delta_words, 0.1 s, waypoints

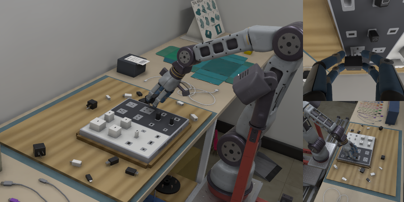R 98 685 1385, -39 88 25, -53 0 -85, 38, tips 18 -27 147, 18 27 147, -18 28 147, -18 -28 147. Base. Camera 789, 5 45 89, 99 -11 0

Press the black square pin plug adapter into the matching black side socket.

R left 11 down 3 near 4 tipaway 2 ccw 1 tipleft 3 close 1i500500500m500494499r500506498 B500500500
